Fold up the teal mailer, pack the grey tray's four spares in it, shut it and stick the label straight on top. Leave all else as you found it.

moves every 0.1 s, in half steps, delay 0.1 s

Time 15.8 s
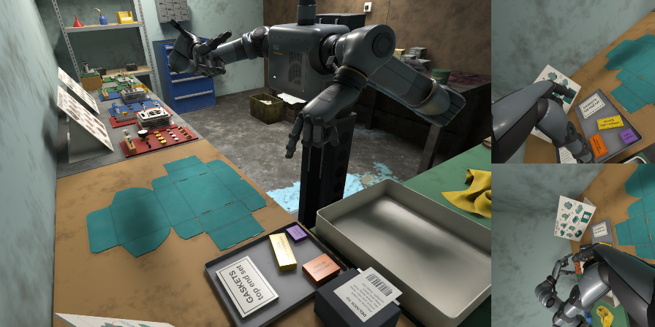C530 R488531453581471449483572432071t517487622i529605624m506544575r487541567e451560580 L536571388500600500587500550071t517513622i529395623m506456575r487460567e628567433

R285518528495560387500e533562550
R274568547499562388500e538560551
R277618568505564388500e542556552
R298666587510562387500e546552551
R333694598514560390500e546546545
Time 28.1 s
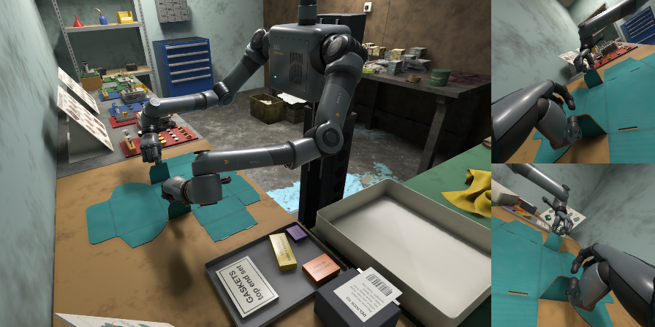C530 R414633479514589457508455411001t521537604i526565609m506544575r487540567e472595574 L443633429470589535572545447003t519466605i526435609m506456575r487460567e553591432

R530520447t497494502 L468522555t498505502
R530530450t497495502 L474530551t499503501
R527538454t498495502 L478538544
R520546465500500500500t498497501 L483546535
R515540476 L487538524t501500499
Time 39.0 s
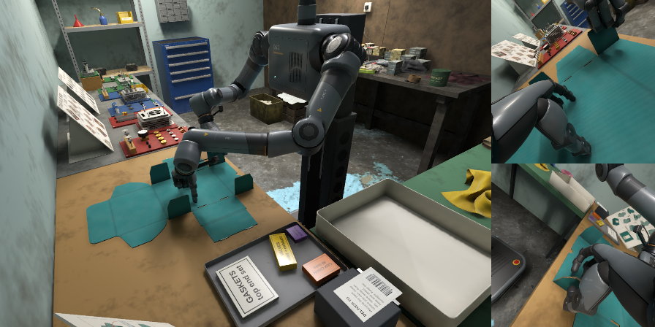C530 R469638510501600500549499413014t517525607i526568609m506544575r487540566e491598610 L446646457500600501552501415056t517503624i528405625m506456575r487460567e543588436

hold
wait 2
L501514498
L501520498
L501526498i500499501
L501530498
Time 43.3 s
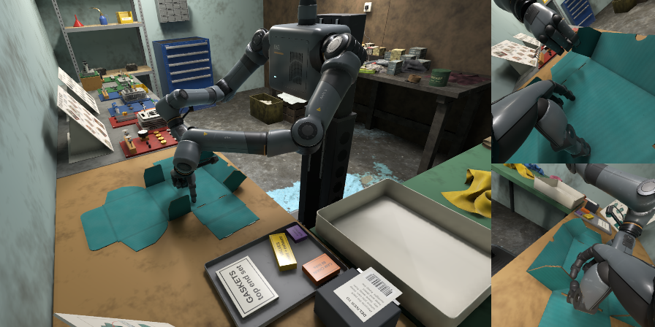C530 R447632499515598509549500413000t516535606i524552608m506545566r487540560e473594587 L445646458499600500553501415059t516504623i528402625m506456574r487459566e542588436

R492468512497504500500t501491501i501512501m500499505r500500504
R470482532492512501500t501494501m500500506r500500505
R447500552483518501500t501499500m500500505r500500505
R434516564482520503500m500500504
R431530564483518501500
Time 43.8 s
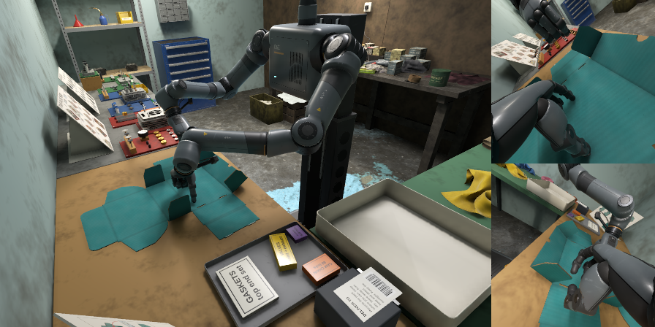C530 R442626506514599500542494409010t517528607i526564609m506544572r487540565e475593596 L445646458499600500553501415059t516504623i528402625m506456574r487459566e542588436

R432540560487514499500
R433546559493508499500
R436550556496504499500
R438554550
R456558533498500499500
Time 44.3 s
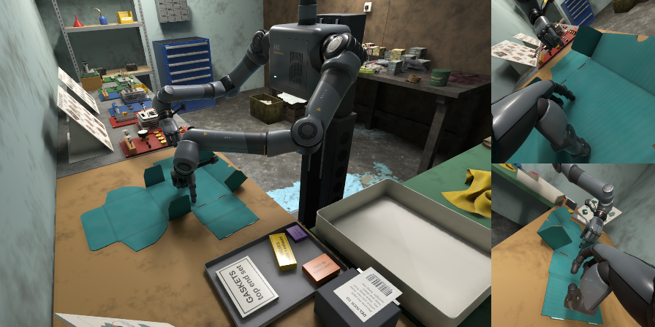C530 R424637524513598487531484406009t517529607i526564609m506544575r487540566e478593603 L445646458499600500553501415059t516504623i528402625m506456574r487459566e542588436

R477558514
R490540502
R494518498
hold
hold
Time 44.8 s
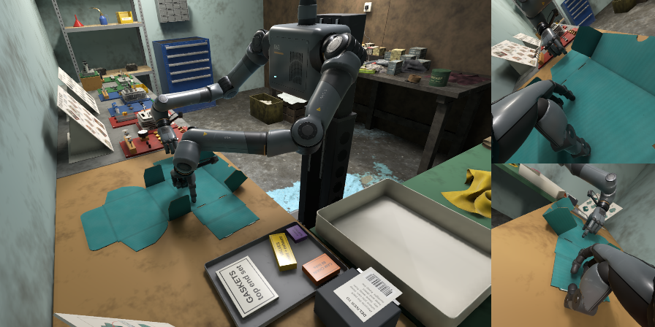C530 R419648529514598486532483407009t517529607i526564609m506544575r487540566e476593599 L445646458499600500553501415059t516504623i528402625m506456574r487459566e542588436

hold
hold
hold
R494506495
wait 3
R459504483500490500500
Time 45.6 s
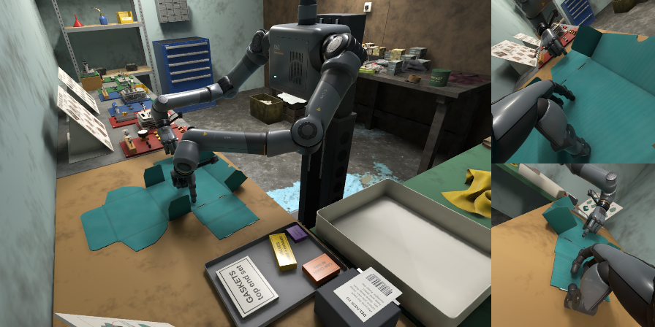C530 R418648528514598487532483407009t517529607i526564609m506544575r487540566e476593599 L445646458499600500553501415059t516504623i528402625m506456574r487459566e542588436

R427504471500480500500
R444502473501484498500
R479502487 L510540495
hold
hold
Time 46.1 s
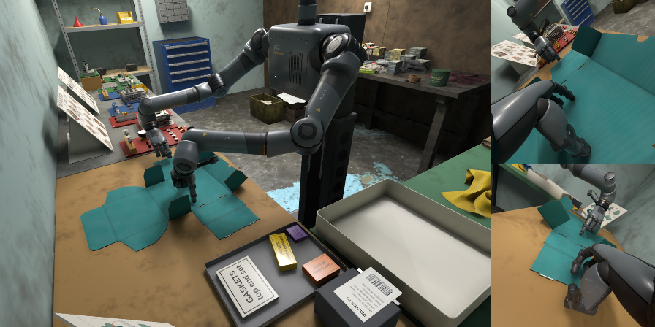C530 R409648524515598488541483410009t517529607i526564609m506544575r487540566e466587586 L445646458499600501553501415059t516504623i528402625m506456574r487459566e542588436

hold
hold
R497510497500500500500
R497518497
R497524497
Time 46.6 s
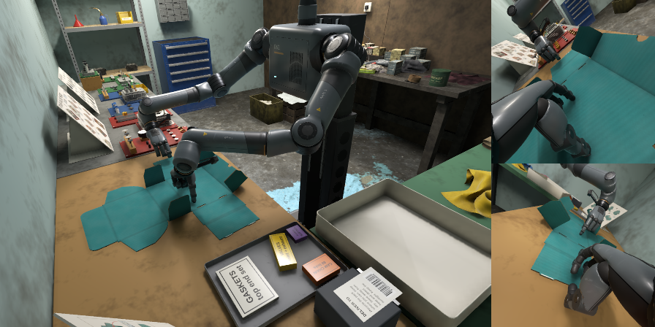C530 R409648525515598488541483410009t517529607i526564609m506544575r487540566e466587586 L445646458499600501553501415059t516505623i528402625m506456574r487459566e542588436

R497522495
R498518493
R502516491t499499502 L510538495
R505512488 L510540495
R506512487
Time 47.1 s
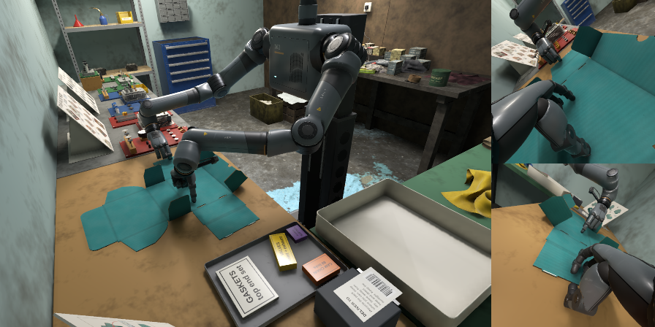C530 R409651524514598488541483410009t518529606i526564609m506544575r487540566e466587585 L445646458499600500553501415059t516505623i528403625m506456574r487459566e542588437

R505512488t499499502
R503512487
R502512489
R502512491t500499502
hold
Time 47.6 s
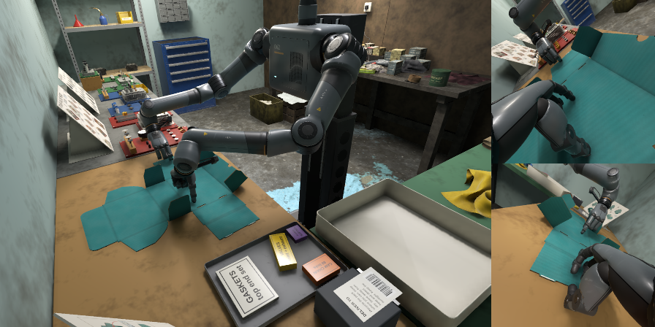C530 R410650523514598489541484410010t517528607i526564609m506544575r487540566e467588585 L445646458499600500553501415059t516505623i528403625m506456574r487459566e542588437

Rt500500502
hold
R501510493t500501502
R502506491498500496500
R501498493494502492500t500502501
R501488493487502491500t501503500
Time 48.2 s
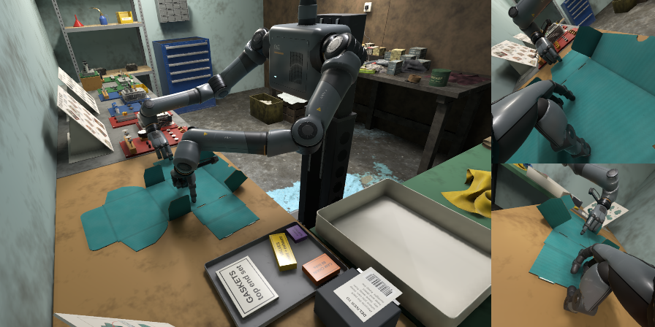C530 R411649522515598488541482410012t516525609i526564609m506544575r487540566e467588585 L445646458499600501553501415059t516505623i528403625m506456574r487459566e542588437

R499480492481502491500t501505499
R501474490479502490500t502507498
R505470485481502489500t502508497
R507468480487502491500t502509496
R508476478491500495500t503510496
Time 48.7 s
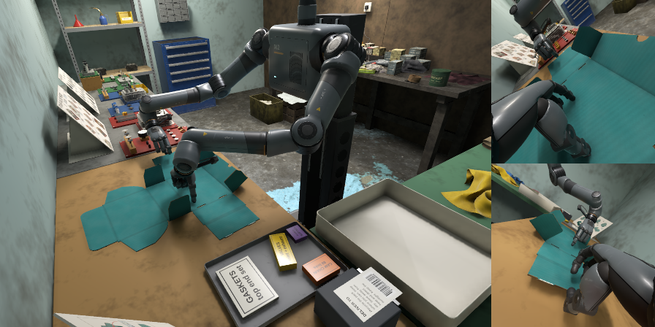C530 R411642521522593472537465414014t516523610i526564609m506544575r487540566e467588586 L445646458499600501553501415059t516505623i528403625m506456574r487459566e542588436

R507492482t503511496
Rt503511496
R503506487
Rt503509498
R506504484
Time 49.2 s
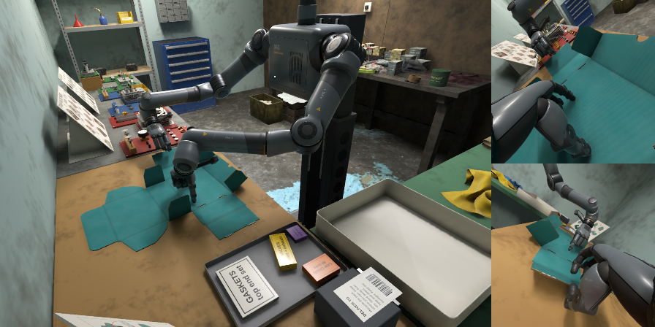C530 R412639520523592470537463415009t517529605i526564609m506544575r487540566e468588587 L445646458499600501553501415059t516505623i528403625m506456574r487459566e542588436

R512492474500500497500t502506500
R519484463498500496500t502505501
R524484457t501504502
R525490456501500498500t500501503
R527502454504500501500t499498504
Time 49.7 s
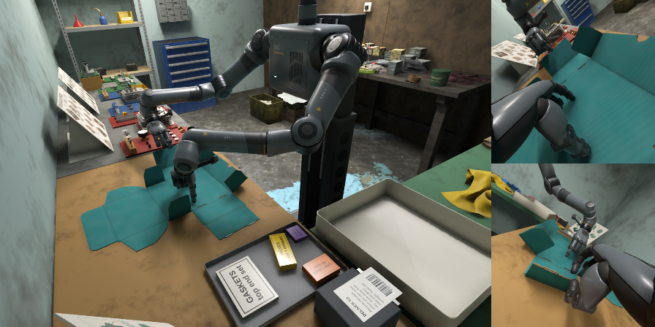C530 R416633515524592469536462415002t520536603i526564609m506544575r487540566e469590588 L445646458499600501553501415059t516505623i528403625m506456574r487459566e542588436

R525512456509500502500t498495505
R525520459513498503500t497493506
R524524460516498506500t497490507
R520516462515498507500t498492504
R514510472515500507500t499499501i500498500 L510540495
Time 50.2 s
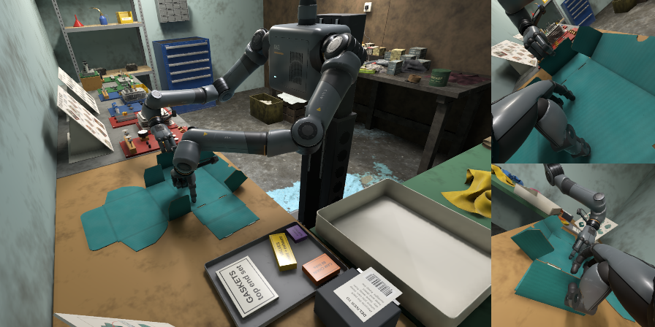C530 R423635505520596479539472412008t517529608i526564609m506544575r487540566e471592587 L445646458499600500553501415059t516504623i528402625m506456574r487459566e542588436

R503506487513500506500
R496504499510498504500t501502499i500496500
R490504505509498502500t501504498i500498499
R490504505506500502500t501505497i500497498m500500498r500500499
R490502505506500502500t501505498r500500498
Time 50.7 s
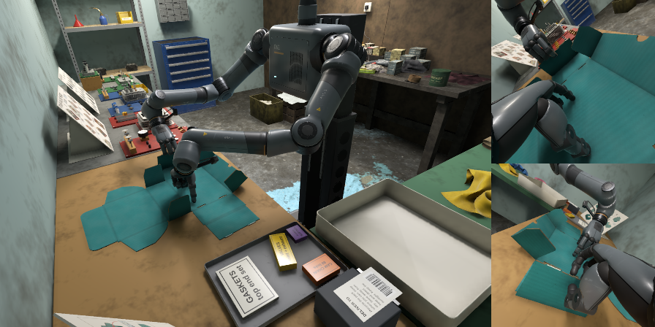C530 R424635504516598489541483410007t517529608i525561609m506544575r487540566e470592586 L445646458499600501553501415059t516505623i528402625m506456574r487459566e542588437

R492502503509500502500m500500497r500500497
R492502503509498502500
R493504502506498502500t500503499i500499500 L511540494
R493504499
Rt500503499i500498500
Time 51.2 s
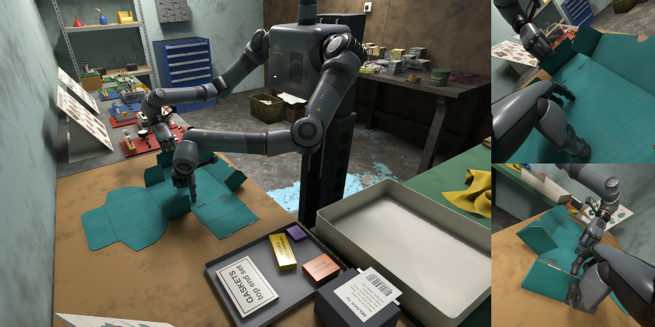C530 R422635506513599495542490410002t517533607i525559607m506544571r487540563e469590587 L445646458499600501553501415059t516505623i528403625m506456574r487459566e542588437

Rt501504499i500498500m500500499
Rt501505499i500497499r500501499
Rt501505499i500497499m500500499
Rt501505499i500496499m500500499
R497504497503500500500t500505498m500500499r500500499
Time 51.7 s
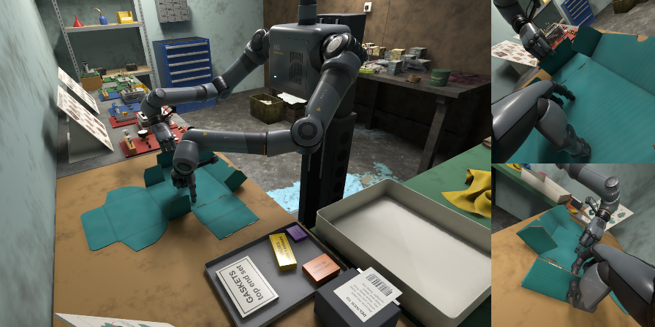C530 R422635506513599495542490410000t518536606i525556607m506544570r487541563e469590587 L445646458499600501553501415059t516505623i528403625m506456574r487459566e542588436

R494502500t500505498i500497499
R493502502503500500500t501506498i500496499m500500499
R493502499502500501500t501507497i500495498r500500499
Rt501508497i500495498m500500499
R497504495t501509496i499494497m500500499
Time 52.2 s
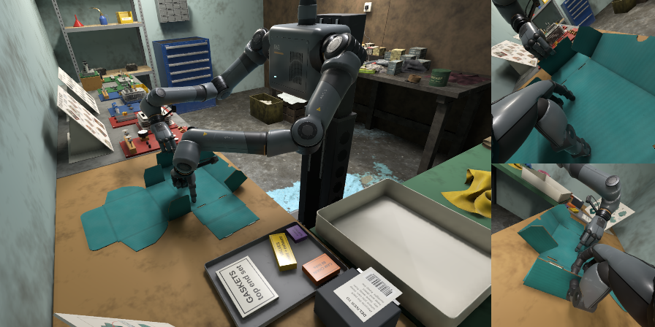C530 R422634507512599496542491410000t518538606i525554607m506544569r487541561e469590587 L445646458499600501553501415059t516505623i528403625m506456574r487459566e542588436

Ri499493497r500500499
Rt501510495i499492496m500500499
Rt501511495m500500499
R497496495503500500500t502512494i500491495r500501499
R499472492509500502500m500500499
R503452484513500506500t502513493i499490494m500500499
R511448472513498506500
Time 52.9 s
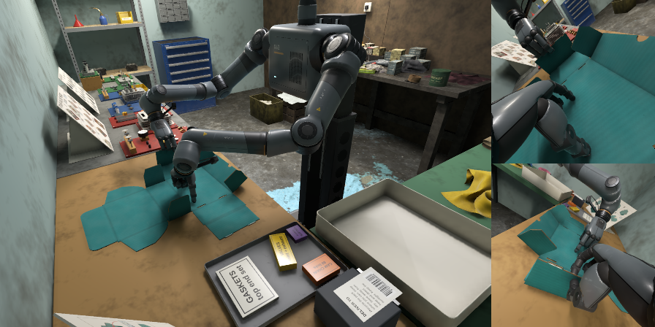C530 R422630507510600500542496409000t517538607i524553607m506544567r487542560e468589587 L445646458499600501553501415059t516505623i528403625m506456574r487459566e542588436

R518452460515498505500t502515492i499489493m500500499r500500499
R524460452515498505500
R527468447513498506500t503516491i499488492m500501499r500500498
R531476442513498506500
R533484438515498505500
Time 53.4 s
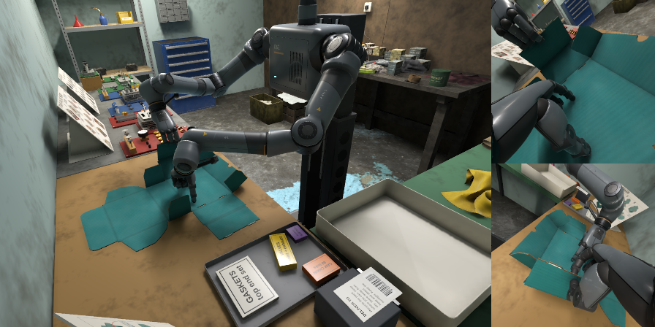C530 R429618498503599513543511410000t517538607i524553608m506545566r487542558e464586583 L445646458499600501553501415059t516505623i528403625m506456574r487459566e542588436

R534494437515498505500t503517490i499486490m500500499
R534504437512498505500
R533512438510498504500 L510540495
R522514453
R491506498491500495500t503518490i499484488m500500499r500501499
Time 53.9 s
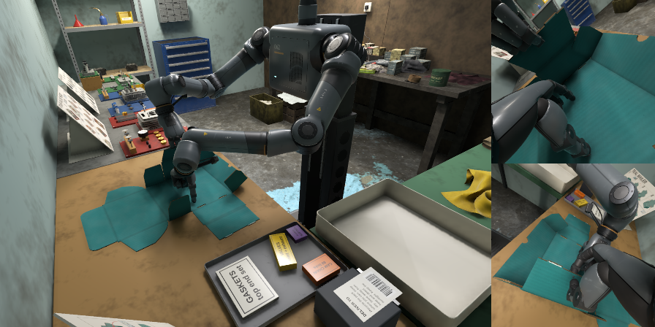C530 R439616483498597525543523413000t517538607i525554609m506545565r487542557e462584570 L445646458499600501553501415059t516505623i528403625m506456574r487459566e542588437

R463500539479502487500
R450500557473502485500
R451502556475502486500t502512495i499489493
R457502547478502486500t501503499i500497499
R466500536481500489500t500499500i500501501r500500501
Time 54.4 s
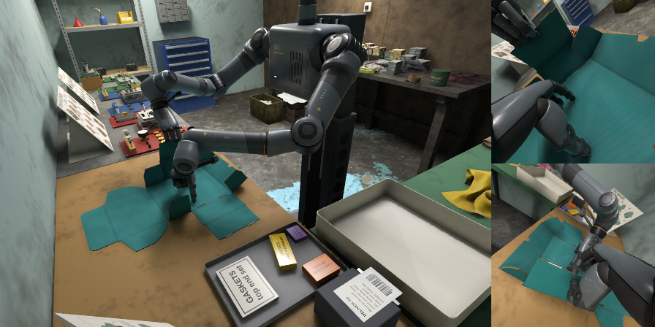C530 R432615493505600508542505409000t517538607i525553608m506545564r486543557e464586580 L445646458499600501553501415059t516505623i528403625m506456574r487459566e542588436

R473494525485500493500t500498500i500502501
R480488517491500495500t500500499i500501500
R484488512494500495500t500499500i500501500
R485488511494502495500t500497500i500503500
R485488511493502496500t500491500i501510500m500499504r500498503
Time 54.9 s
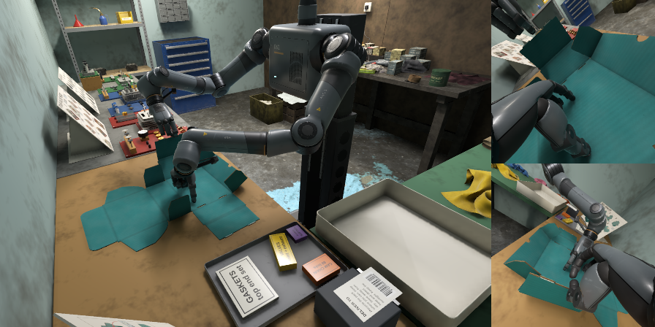C530 R427612500512599496542491410000t517537607i525555609m506545564r486543557e466587586 L445646458499600501553501415059t516505623i528403625m506456574r487459566e542588436

R486490509494500498500t500492501i501509500m500499507r500498506
R489496504t500494500m500499507r500498507
Rm500500506r500499505
R494504495501500498500t500499500m500500504r500499503
Rm500500503r500500502
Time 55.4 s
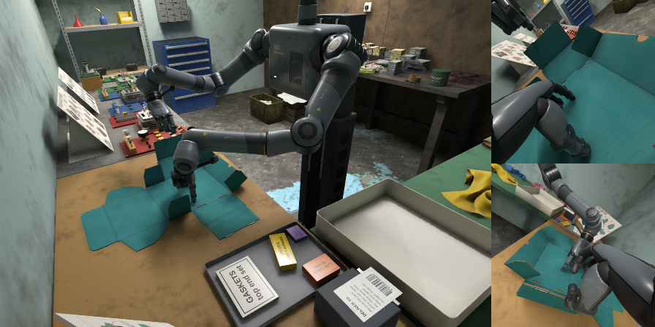C530 R425609502514599491541486410009t517528607i526564609m506543571r487541564e466586588 L445646458499600501553501415059t516505623i528403625m506456574r487459566e542588437

Rm500500502
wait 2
Rt500499502i500502503m500500502
Rt499491510i501512512m500501515r500498508
Rt499476516i502528516m500519538r500502529
Rt500465512i503533511m500550546r498531551
Rt501473506i502526503m500559533r496558546
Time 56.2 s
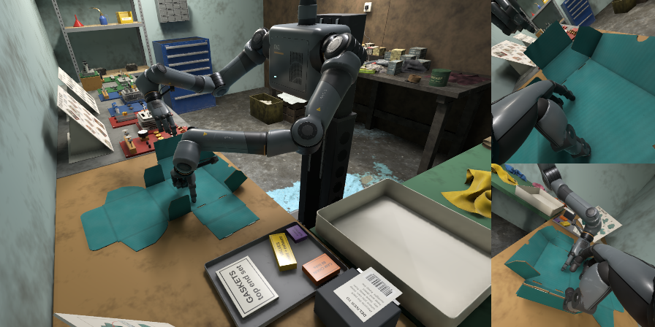C530 R425609502514599492541486410026t516519617i526578621m506545592r487538576e466586587 L445646458499600501553501415059t516505623i528403625m506456574r487459566e542588437

Rt501482500m500547513r495559526
Ri501506498m500520500r496540504
Rt500495499m500508499r498518498
Rr499508498
Rt500499500i500503499m500501500r500503499
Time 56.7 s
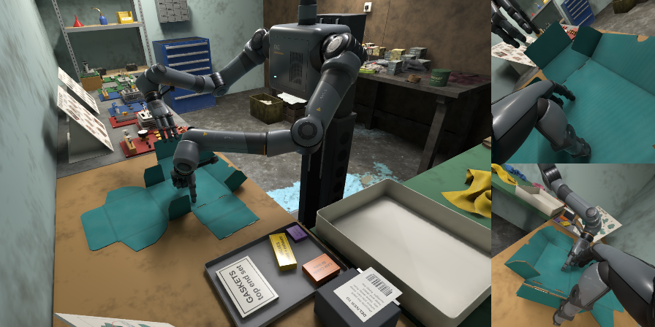C530 R425609502514599492541486410096t517489623i529603624m506605625r483602622e466586587 L445646458499600501553501415059t516505623i528403625m506456574r487459566e542588437

R498502496503510500500r500501500
R501502493510526501500
R502502494513534501500
R502502494513536501500t500502500i500499500m500498500r500497500
R504502493513536503500t500501500i500501500m500499500r500499500
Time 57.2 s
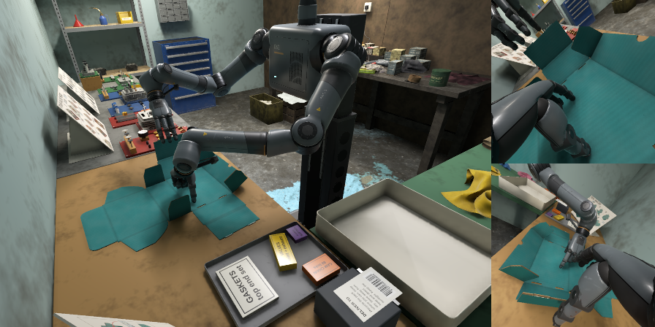C530 R426609502512599495526492404096t517488622i529604624m506606624r482607621e467587590 L445646458499600501553501415059t516505623i528403625m506456574r487459566e542588437

R504502493513536503500t500501500i500499500m500498500r500498500
R502502491513536503500t500499500i500503499m500501500r500501500
R504504493514536502500t500501501i500501500m500498500r500498500
R504502493514536502500t500499500i500504499m500501500r500501500
R504502493513534503500t500502501i500501500m500498500r500498500
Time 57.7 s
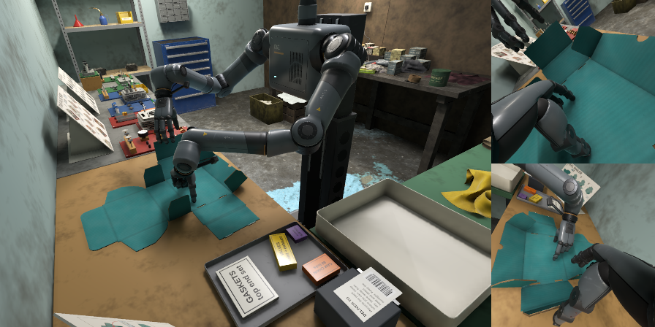C530 R428609501509600503495503400096t517489622i529601625m506605624r482605621e470589593 L445646458499600501553501415059t516505623i528403625m506456574r487459566e542588437

R504502493513534503500t500501500i500501500m500501500r500501500
R505502494513534503500m500499500r500499500
R507502492513536506500
R507502492513536506500i500499500m500499500r500499500
R509502492513534506500i500501500
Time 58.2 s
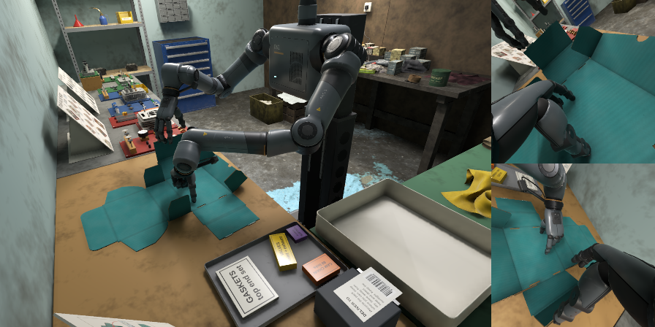C530 R431608501508599513459515410096t517490623i529602625m506604624r482604621e470590592 L445646458499600501553501415059t516505623i528403625m506456574r487459566e542588437

R514504493512534508500t500501501i500501500m500499500r500499500
R519508493511534509500i500502499
R525510495509534511500t500502501i500500499m500498500r500498500
R532512496505530515500i500499500
R539516497501524517500t500502500i500499500r500499500
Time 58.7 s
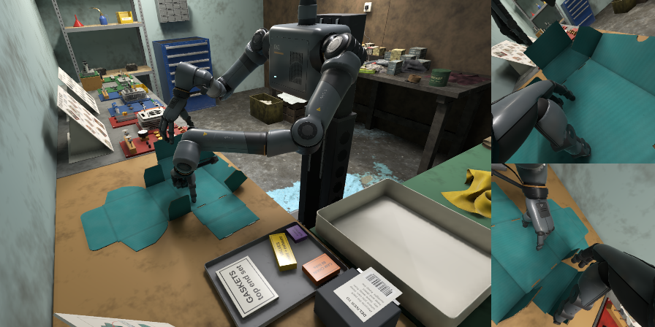C530 R436608500505598520430518431094t517491623i529601625m506603624r482602621e471592589 L445646458499600501553501415059t516505623i528403625m506456574r487459566e542588437

R547520498494514519500t500503501i500498501r500499500
R552524501489506519500t500501500i500499500m500499500
R556526503483498520500t499503500i500499500m500498500r500498500
R557528504477490520500t499500500i500501500m500499500r500499500
R556528506474486517500t500501500i500499500m500499500r500498500
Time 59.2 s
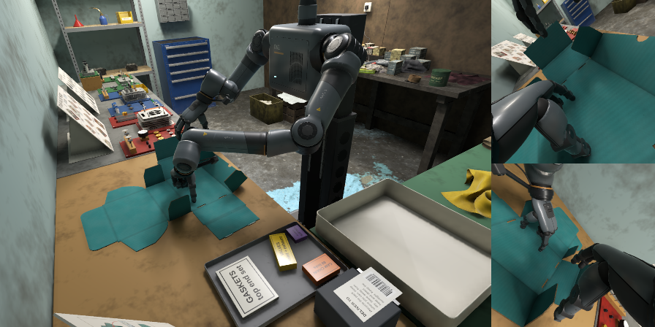C530 R450613501489599512421498439089t517494624i528599625m506601624r483601621e479597596 L445646458499600501553501415059t516505623i528403625m506456574r487459566e542588437

R554528508471484515500t500505501i500496500m500498500r500498500e554492584
R551528505470482513500t500501500i500498500
R549528505470482511500t500503500m500498500r500498500
R547530504475496510500t500497499r500499500
R548534499482516508500t501500500i500499500m500499500r500499500
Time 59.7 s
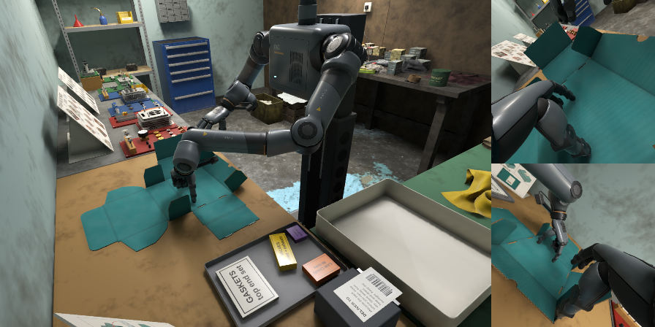C530 R464618502475596485431472433084t517497624i528597625m506599624r483598621e495595617 L445646458499600501553501415059t516505623i528403625m506456574r487459566e542588437

R533548489489524506500t500506501i500495501m500497501
R512562484492520506500t500501500i500499500m500499501
R489568480495512503500t500503500i500499500m500498500
R473566479t500505500i500498500m500498499e494512479
R463550476t500497499i500501499m500501499
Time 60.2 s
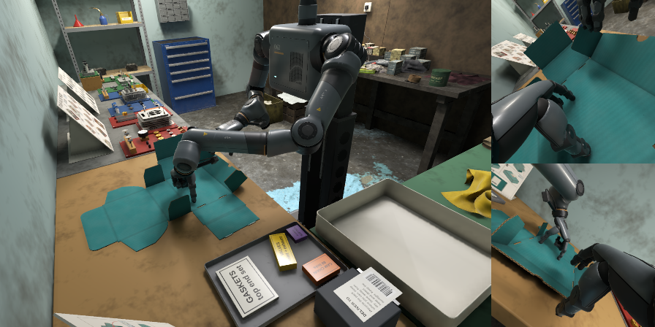C530 R473632501465590476426457448080t517499624i528596625m506597625r483597621e511602615 L445646458499600501553501415059t516505623i528402625m506456574r487459566e542588437

R458530472m500501500
R455502469504500495500
R454480468508500488500i500501500
R451474465514500481500
R445478463519500475500t500503501e442504439
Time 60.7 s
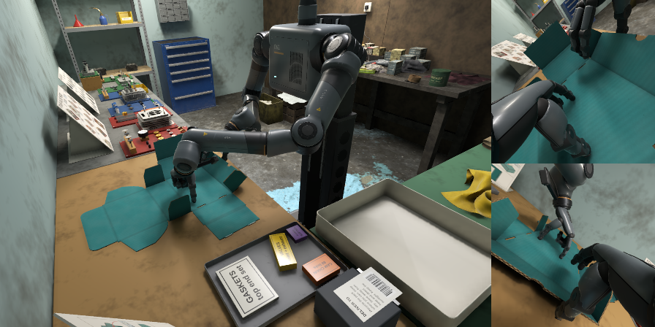C530 R463637494469592478424462447086t517494623i528597624m506597624r483597621e504605607 L445646458499600501553501415059t516505623i528402625m506456574r487459566e542588437

R446494464522500472500t500505501e440500435
R455508469521500470500t500506502e449498437
R475530483521502470500t500508502
R493552496522502472500
R503560505519500475500t501507501
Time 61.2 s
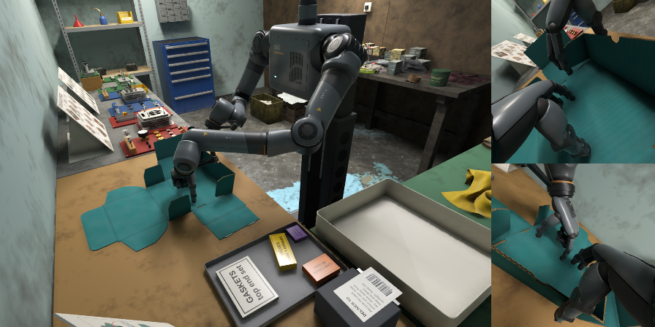C530 R454635487491599493419489443087t516493623i528597625m506597625r483597621e491606592 L445646458499600500553501415059t516505623i528402625m506456574r487459566e542588437

R505554507514500481500t501506501
R503540505510500488500
hold
Rt500502501
Rt500500501
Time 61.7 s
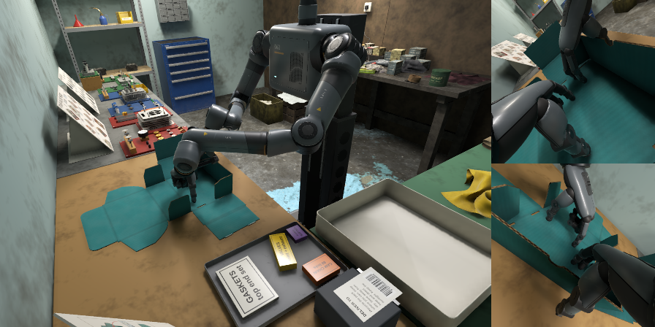C530 R456644489508600506419510443081t517500624i528597625m506597624r483597621e491606588 L445646458499600500553501415059t516505623i528402625m506456574r487459566e542588437

hold
R496520499t500500499
R496526499t500499500i500499500m500498501r500497500
R496528499t500503501i500496501m500498501r501493500
R496528499t500503501
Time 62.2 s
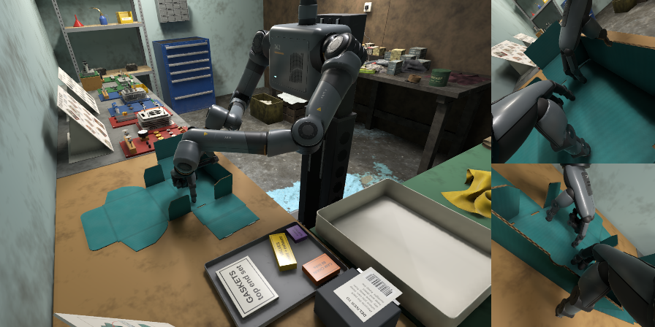C530 R456644489507600505419509443081t517499624i528597625m506596624r483597621e491606589 L445646458499600500553501415059t516505623i528402625m506456574r487459566e542588437

R497530500t500503501
Rt500503500
hold
Rt500503500
hold
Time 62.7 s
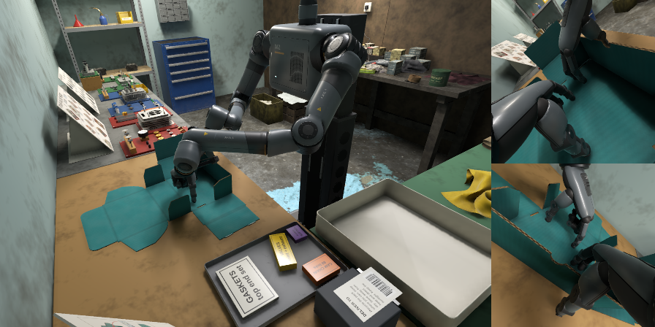C530 R456644489506600504418507443078t517500625i528595625m506595624r484591621e491606589 L445646458499600500553501415059t515505623i528402625m506456574r487459566e542588437

Rt500499500i500499500
R500532503t500498500
R502532504t500497500i500500499
R503534505507500492500m500501501
R503532505t500501500i500499500
Rm500499501
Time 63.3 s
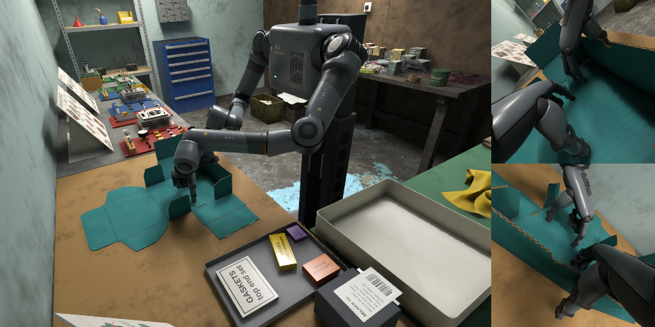C530 R456645489506600504418507443082t517497624i528595624m506596624r484591621e492606589 L445646458499600500553501415059t515504623i528402625m506456574r487459566e542588437

Rt500501500
R500532503
hold
L508530494t501493501i499506501
L508506491t501487502i499511502m500500498r500500498
L505478485500500497500t502479502i498520502m500500497r500500497
L498454477501496498500t503471500i498529500
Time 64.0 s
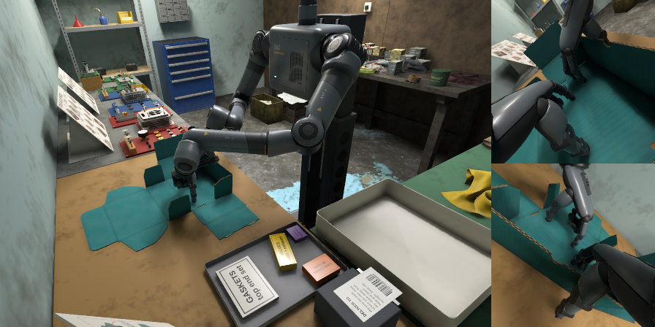C530 R456645489506600503418507443082t517497624i528595625m506597624r484591621e492607589 L446646457500600500553500415054t515500623i528404625m506456573r487459566e543588436

Ri500501500m500500501 L495444469501494498500t502471496i498528496m500500497r500500497
Rt500499500 L493448462501494498500t500512498i501490498m500500503r500500503
L492466472t500517498i502483499m500500504
L495490488500498500500t500510501i501492501m500500502r500500502
Rt500502500 Lt500510499i501493497m500500502r500500502
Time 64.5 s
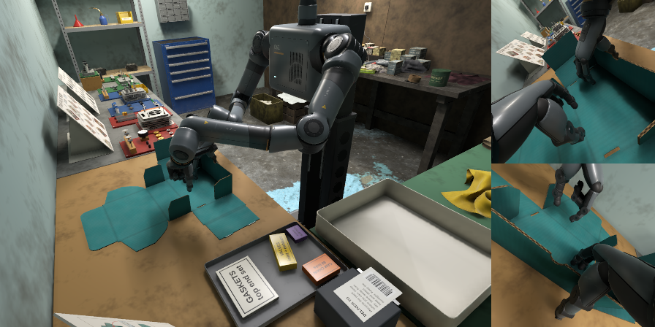C530 R456645489506600504418507443083t517495624i528595625m506596624r484591621e492606590 L446633450501600501556500417032t517486623i527419625m506456573r487460565e544584431

Rt500503500m500499501 Lt499502500i500499500m500500501r500500501
Ri500499500 L495502496t500496500i500504500m500500499r500500498
L491498495500500500500t500504498i501497498m500500501r500500501
Ri500501500 L487490491500498503500t500502500i500499499r500501500
Rt500499500m500500501 L488476477499496504500t500494500i500506499m500500499r500500499
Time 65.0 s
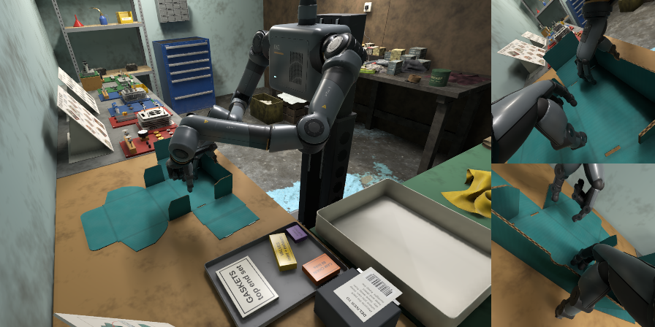C530 R456645489506600503418507443082t517497624i528594625m506596624r484591621e492606590 L445632450500600500557500418034t517488623i527419624m506456574r487459565e544584431

L490466460498496506500t500502497i500500494m500500501r500500501
L489470448495498512500t500501493i500500493r500500501
L489482445494498516500t500504493i501496493m500500501
L489496448491500519500t500499493i500501493
L488504455491502519500t500496493i500504493
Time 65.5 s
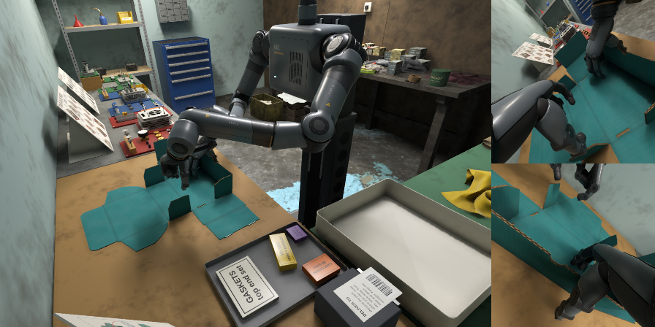C530 R456645489506600503418507443084t517495624i528595625m506596624r484591621e492606590 L443624440491600497559503419037t517491617i527418616m506456575r487460567e546582428

L490508457491502519500t500496493i500504494
Rt500500501 L489512458490502521500t500496494i500505497
L489516458490504521500t500495497i500504499
L490522460491504519500t500495499i500505500
Rt500504500i500500501m500499501 L491538471494502513500t500495499i500505500
